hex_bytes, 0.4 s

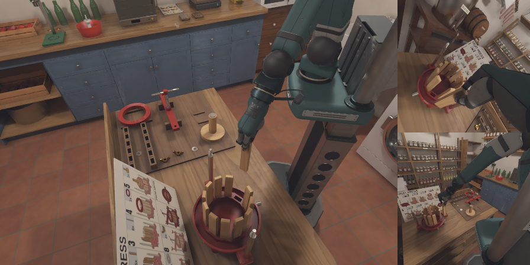R 118 503 433, -5 100 -2, -66 -5 -75, 1, tips 15 34 124, 16 57 126, 6 45 65. Base. Camera 774, -3 71 70, 100 5 0

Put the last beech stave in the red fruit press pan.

8A6A06AC380B8177D2FFF800800800800800800800800800800800800
